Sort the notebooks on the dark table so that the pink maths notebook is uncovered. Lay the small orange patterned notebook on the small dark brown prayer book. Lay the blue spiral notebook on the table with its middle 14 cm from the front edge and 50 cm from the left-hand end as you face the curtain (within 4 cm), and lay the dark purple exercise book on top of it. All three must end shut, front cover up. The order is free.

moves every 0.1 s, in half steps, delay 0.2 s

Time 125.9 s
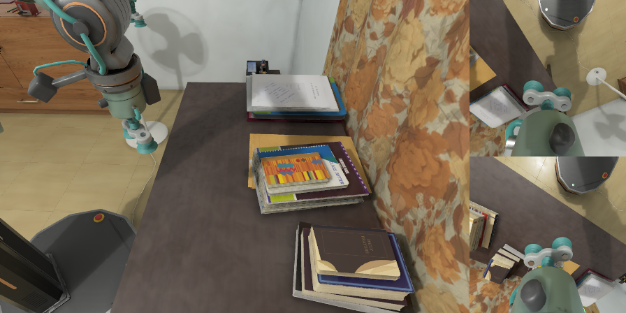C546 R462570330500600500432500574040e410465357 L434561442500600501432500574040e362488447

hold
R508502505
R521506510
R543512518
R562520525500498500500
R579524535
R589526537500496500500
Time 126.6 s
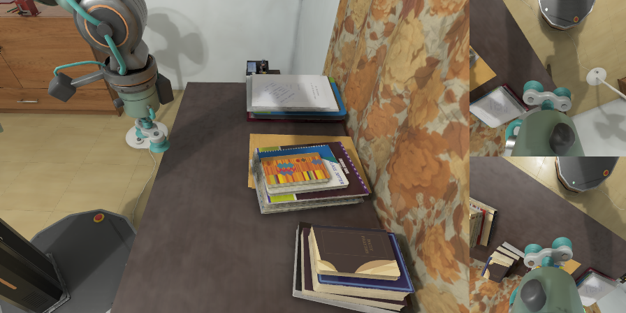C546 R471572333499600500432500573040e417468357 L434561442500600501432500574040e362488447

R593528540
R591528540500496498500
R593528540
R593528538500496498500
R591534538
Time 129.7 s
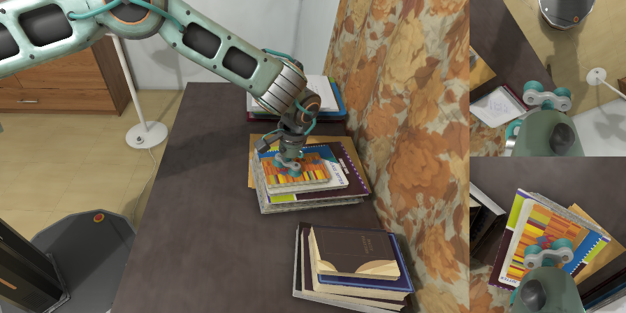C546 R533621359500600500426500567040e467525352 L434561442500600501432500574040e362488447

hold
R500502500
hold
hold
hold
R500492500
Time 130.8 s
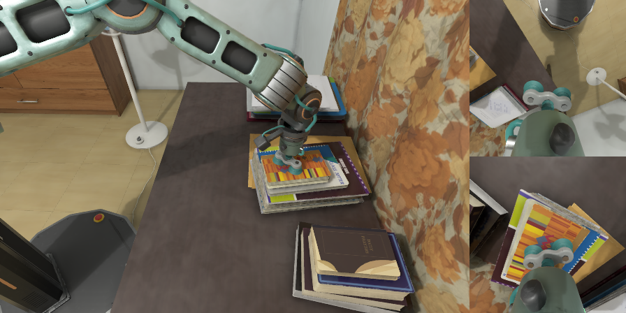C546 R533618359500600499426501567000e466522353 L434561442500600501432500574040e362488447

R514440451500508502500
R522452426500510502500
R527474410502510500500
R530490402502510500500
R530500398500512500500
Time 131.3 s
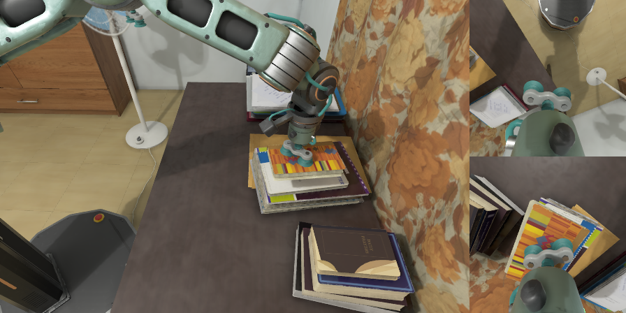C546 R536602347500600500430500572000e465514342 L434561442500600501432500574040e362488447

R530500400500512500500
R530502400500512500500
R530504402502510500500
R528510408502510500500
R525516420500508500500
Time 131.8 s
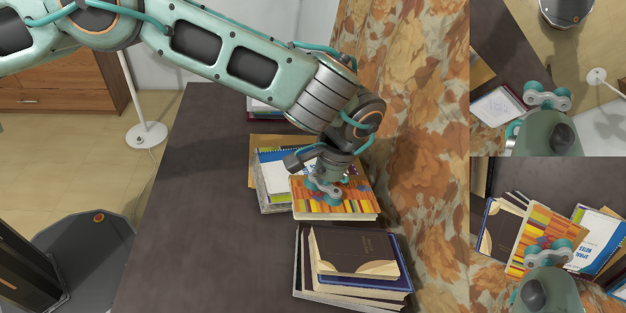C546 R544601323500600500437500578000e469520328 L434561442500600501432500574040e362488447

R517524445
R510526471500502500500
R505516488
hold
hold
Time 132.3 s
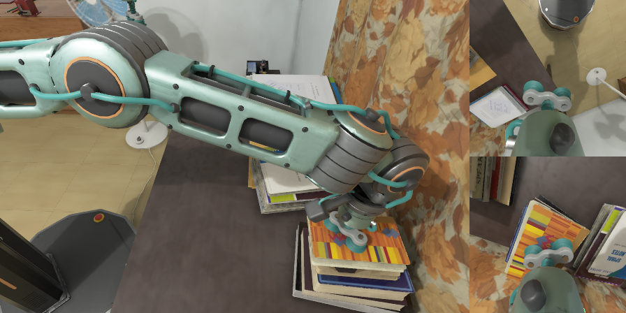C546 R549606306500600499442500581000e471534315 L434561442500600501432500574040e362488447

R498498502502500500500
hold
R500500500
hold
hold
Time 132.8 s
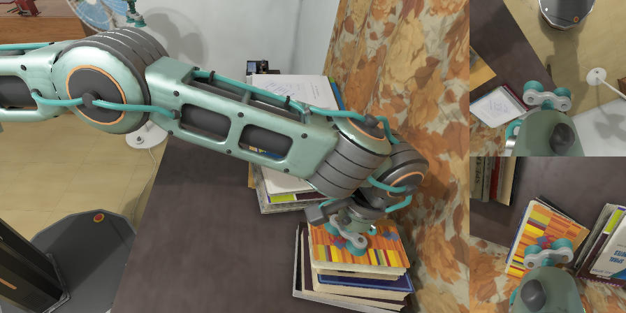C546 R549607305500600500442500581000e471535315 L434561442500600501432500574040e362488447

R500510500
R500520500
R500524500
R500520500
R500510500
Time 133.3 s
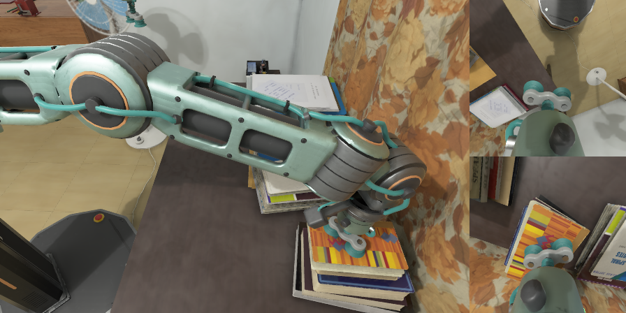C546 R549610305500600499442500581000e471537314 L434561442500600501432500574040e362488447

hold
hold
hold
R500506500502500500530
hold
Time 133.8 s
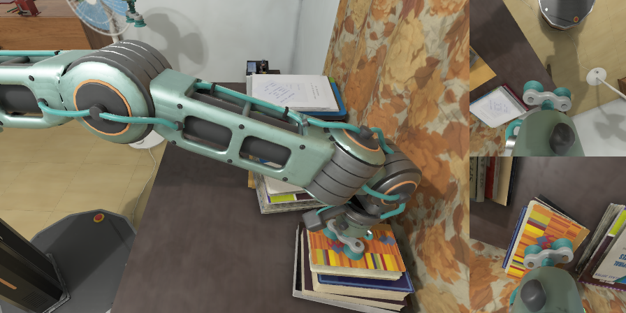C546 R549611305500600499442501581000e471538314 L433561442500600501432500574040e362488447

hold
hold
hold
hold
R498494500
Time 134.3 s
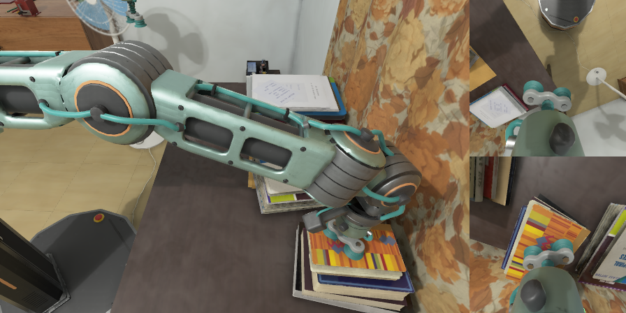C546 R549611305500600500442500581040e471538314 L434561442500600501432500574040e362488447

R498478500
R497462518
R494452546
R490462575
R486484597
R487502609
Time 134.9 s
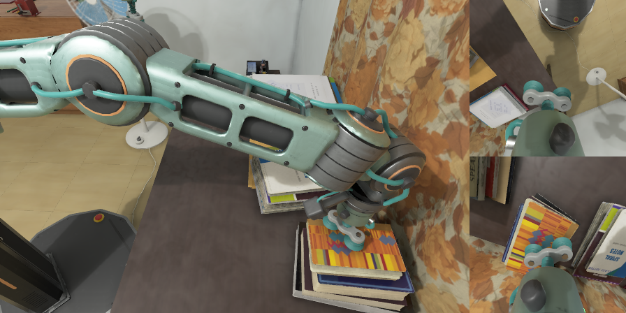C546 R549605309500600501442500581040e471531317 L434561441500600501432500574040e362488447

R487508611
R485508611
R485506611
R485504609
R485506603500500500500
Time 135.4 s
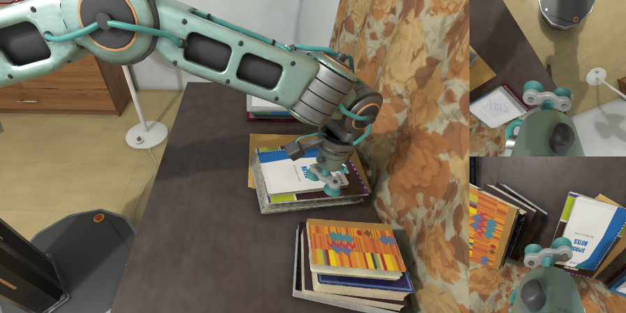C546 R545604340500600500442500581040e469523337 L434561442500600501432500574040e362488447

R489506585
R493504564
R495502536
R497500516
hold
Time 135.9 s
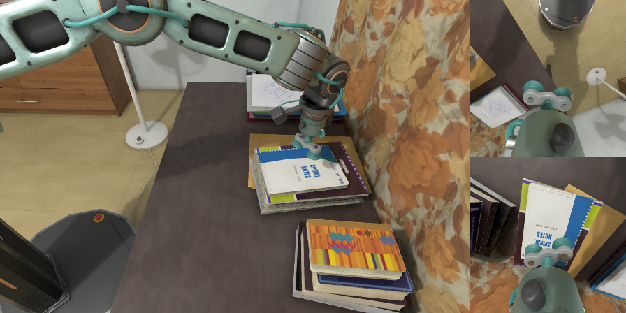C546 R542606362500600500442500581040e468524348 L434561442500600501432500574040e362488447

hold
R502514500
R502532500
R502554500
R502566502500498500500
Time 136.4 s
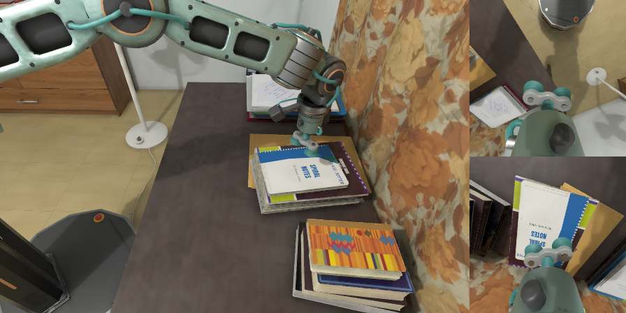C546 R542609363500600500442500581040e468526348 L434561442500600501432500574040e362488447

R502564502
R500552500
R500538500
R500526500
R498514500
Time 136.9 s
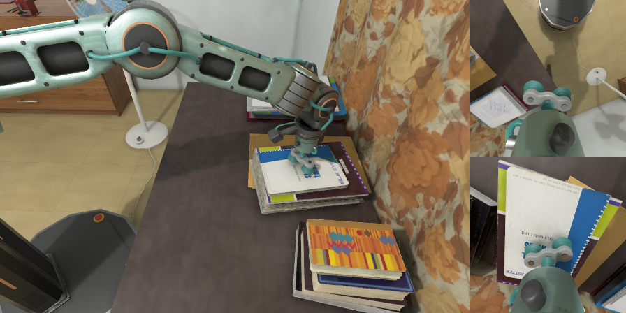C546 R542623363500600500441500581040e470538348 L434561442500600501432500574040e362488447

hold
hold
R500500500500500500460
R500502500
hold
hold
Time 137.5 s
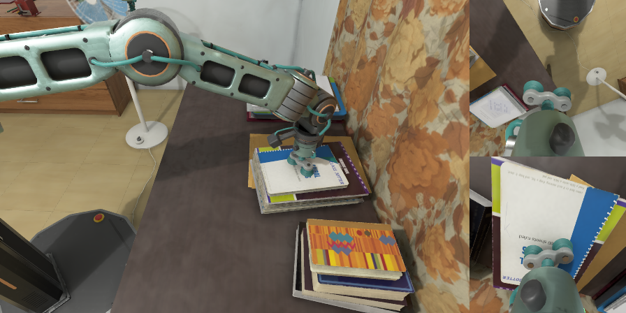C546 R542625364500600500441500581040e470539348 L434561442500600501432500574040e362488447

hold
hold
hold
hold
R500492500
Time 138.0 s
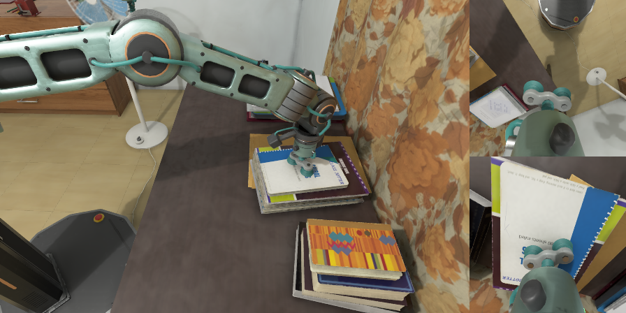C546 R542625364500600500441500581000e470540348 L434561442500600501432500574040e362488447

R498480500
R490464503
R475456508
R453458514500502500500
R428470520500504500500e466412543
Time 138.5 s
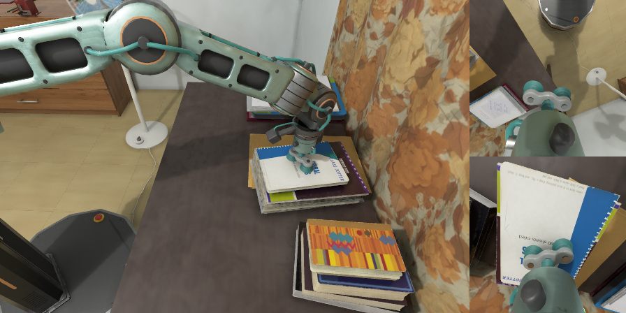C546 R540619364500600500441500581000e469531349 L434561442500600501432500574040e362488447

R410484525498506500500
R398492526498508502500
R393496527500508502500
R393498529500508502500
R393500529500508502500
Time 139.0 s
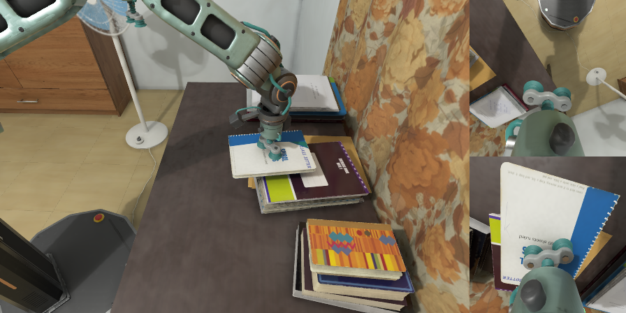C546 R516615370501600500446500584000e458509362 L434561442500600501432500574040e362488447

R393500529500506502500
R393506529500506502500
R395516529500508502500
R408540525500508500500
R424566520500508500500
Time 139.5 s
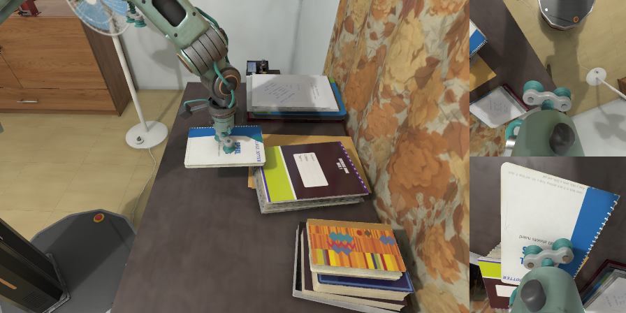C546 R488617378500600500452500588000e445498371 L434561442500600501432500574040e362488447

R451584514500506502500
R473588508500504502500
R490572503500502500500
R496550500
R500522500
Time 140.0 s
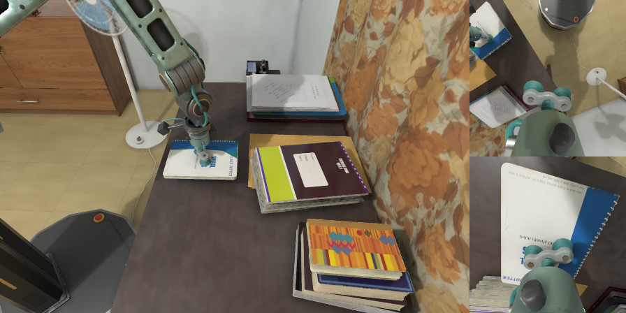C546 R476637381500600500456500590000e448511379 L434562442500600501432500574040e362488447

R500504500
hold
hold
R500510500
R500522500
R500524500
